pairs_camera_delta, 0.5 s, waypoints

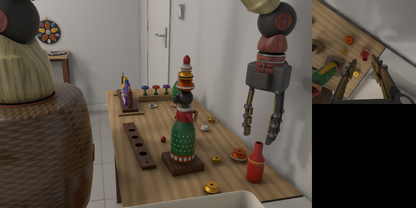R 271 72 703, -1 94 33, 74 23 -63, 50. Camera 450, 1 -94 -34

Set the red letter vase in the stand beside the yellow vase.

position x=+6 y=+36 z=+13 rotation rx=+0.1 ry=-9.6 rz=-3.2 grip=-36
